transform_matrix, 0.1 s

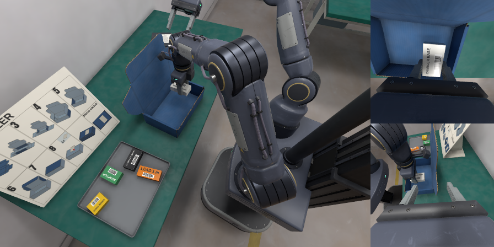R 587 -183 270, -1 77 -64, 100 1 0, 75. L 484 -45 105, 0 0 -100, 5 -100 0, 45. Base. Camera 201 404 711, 26 -43 -87, -86 -51 -1
right matrix: -0.012 1.000 -0.008 0.587 0.639 0.014 0.769 -0.183 0.769 0.003 -0.639 0.270; gripper: 0.075
left matrix: 0.999 0.046 -0.002 0.484 0.046 -0.999 0.005 -0.045 -0.002 -0.005 -1.000 0.105; gripper: 0.045
base: 0.000 0.000 0.000

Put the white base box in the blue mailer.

right matrix: -0.012 1.000 -0.009 0.587 0.640 0.014 0.768 -0.183 0.768 0.003 -0.640 0.271
left matrix: 0.999 0.034 -0.001 0.485 0.034 -0.999 0.002 -0.051 -0.001 -0.002 -1.000 0.062; gripper: 0.035
